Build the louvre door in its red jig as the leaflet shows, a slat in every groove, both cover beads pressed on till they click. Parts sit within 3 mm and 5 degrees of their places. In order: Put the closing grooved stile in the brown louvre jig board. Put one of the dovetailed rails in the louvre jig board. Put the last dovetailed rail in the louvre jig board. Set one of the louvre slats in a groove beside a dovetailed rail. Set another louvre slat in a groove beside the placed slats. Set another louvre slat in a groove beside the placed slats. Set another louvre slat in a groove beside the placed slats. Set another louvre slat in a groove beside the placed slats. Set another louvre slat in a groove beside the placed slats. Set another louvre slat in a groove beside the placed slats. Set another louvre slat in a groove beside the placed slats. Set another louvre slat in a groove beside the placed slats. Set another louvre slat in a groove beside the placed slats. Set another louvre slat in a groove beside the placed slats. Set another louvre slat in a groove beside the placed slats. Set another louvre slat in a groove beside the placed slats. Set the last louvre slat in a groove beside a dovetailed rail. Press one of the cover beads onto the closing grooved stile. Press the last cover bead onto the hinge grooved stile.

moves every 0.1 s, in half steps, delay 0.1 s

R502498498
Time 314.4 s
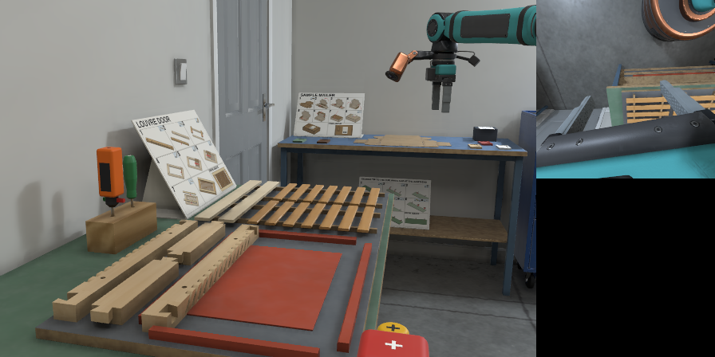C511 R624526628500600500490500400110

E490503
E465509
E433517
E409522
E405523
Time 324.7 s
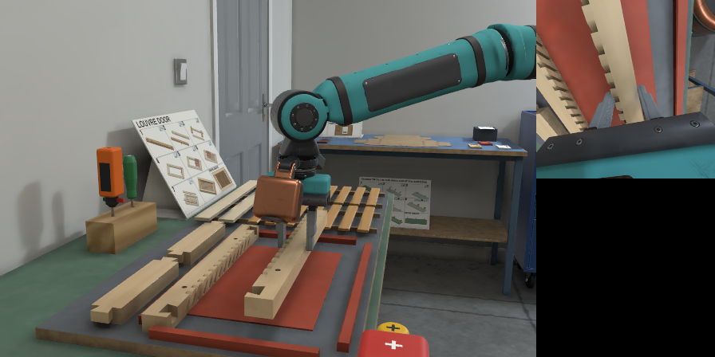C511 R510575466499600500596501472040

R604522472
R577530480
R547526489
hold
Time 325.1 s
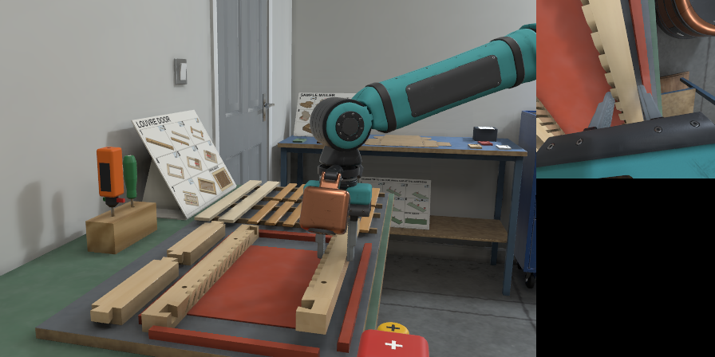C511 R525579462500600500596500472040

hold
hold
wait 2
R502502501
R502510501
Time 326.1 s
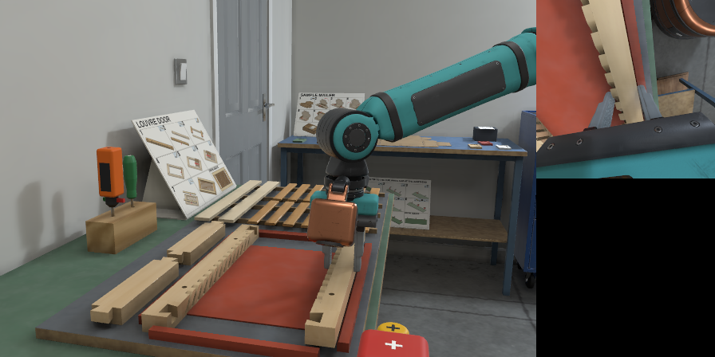C511 R527583461500600500596500472040

R501516502
hold
R499500502
hold
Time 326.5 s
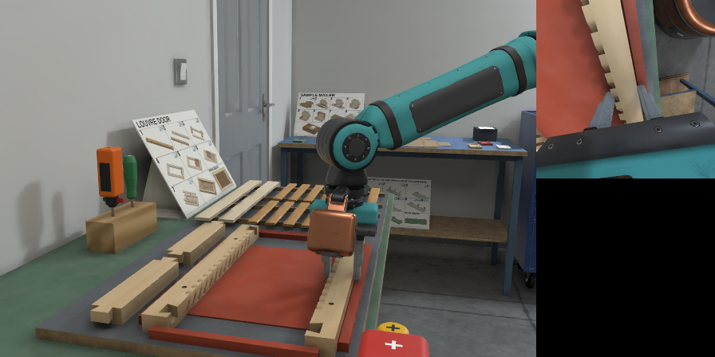C511 R527587461500600500596500472040

hold
hold
R500500500501502502526
hold
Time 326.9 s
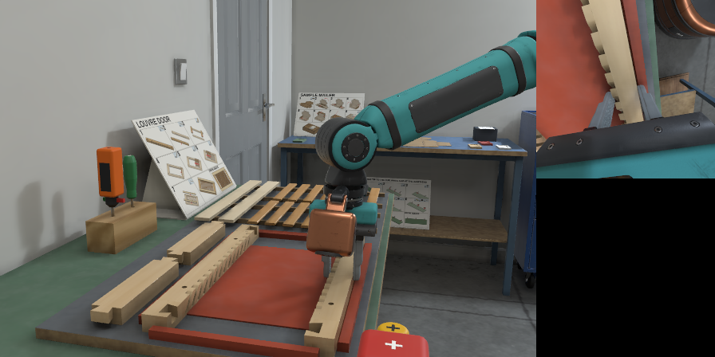C511 R527587461500600500596500472040

hold
R502498501
R502492501
R501470502
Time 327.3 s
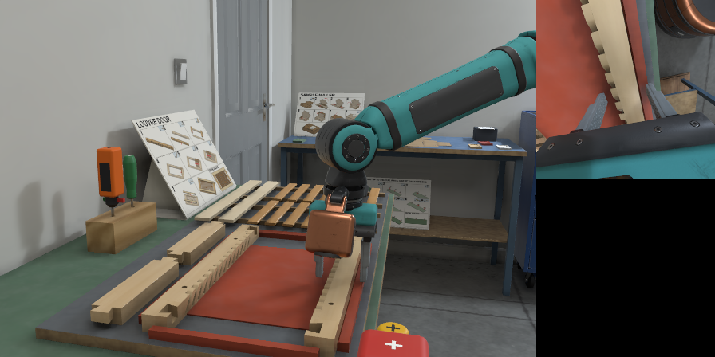C511 R527587461500600500596500471066

R494446500
R460434497
R421440494
R382460489
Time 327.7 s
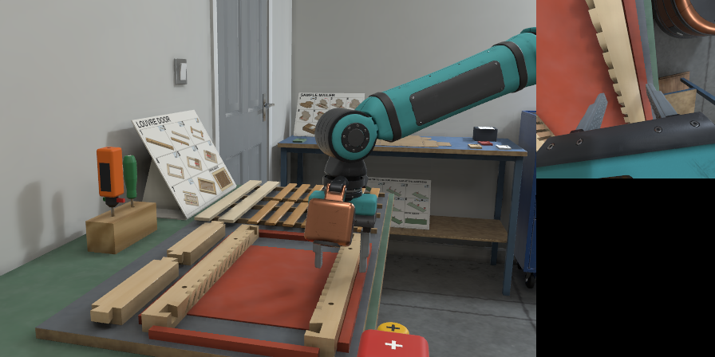C511 R526581461499600500596501471066

R359478488
R350490486
R344494486
R344498486
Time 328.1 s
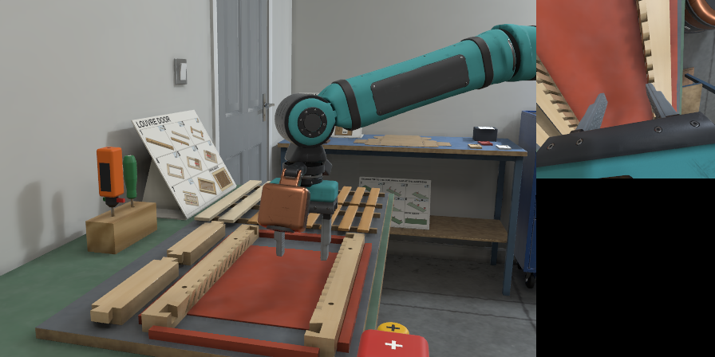C511 R506576459500600500596500471066

R342498487
R342500487
R342498487
R342498487
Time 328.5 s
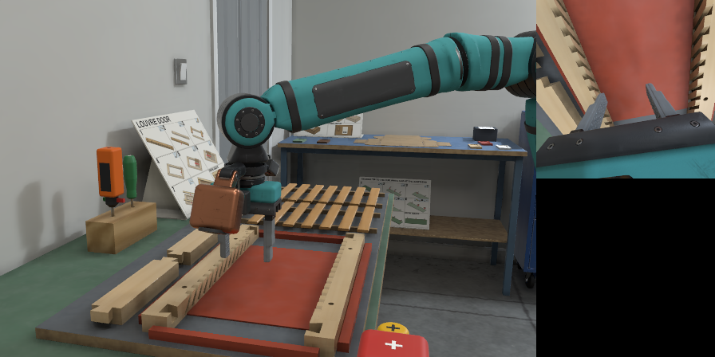C511 R482576457500600500596500471066

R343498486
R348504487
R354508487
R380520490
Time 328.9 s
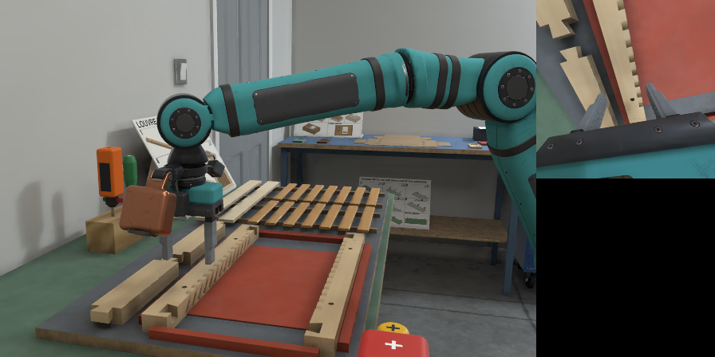C511 R456576455500600500596500471066

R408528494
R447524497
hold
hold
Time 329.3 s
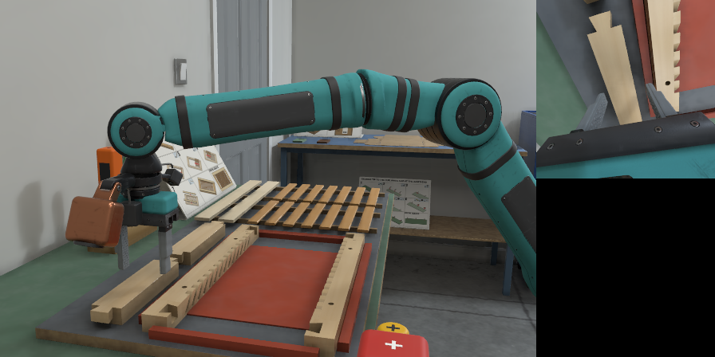C511 R442580453500600500596500471066

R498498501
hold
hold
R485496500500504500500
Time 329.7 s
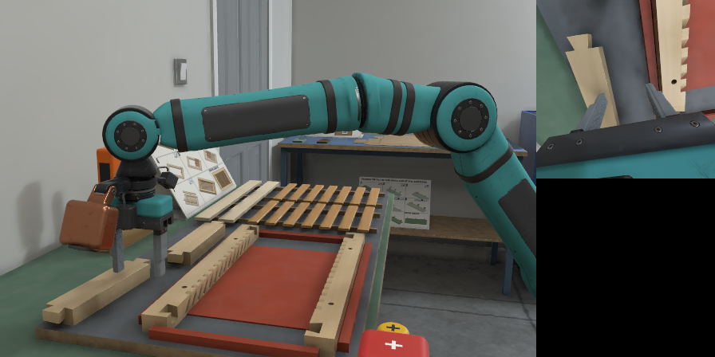C511 R441581453500600500596500471066

R469494501500506500500
R446496500500512500500
R430496499500514500500
R432496499500514500500
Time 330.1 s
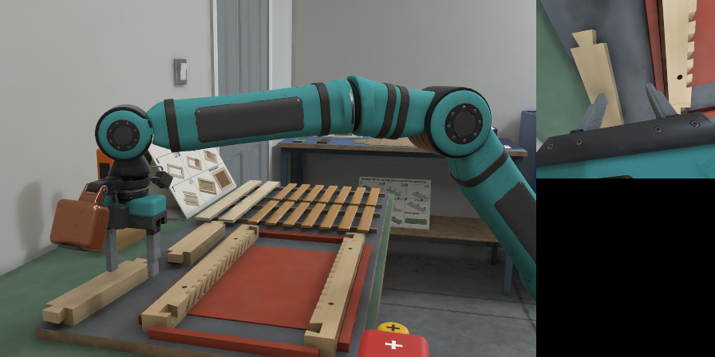C511 R437581453500600500595500469066

R442496499500512500500
R464496501
R481496501
hold
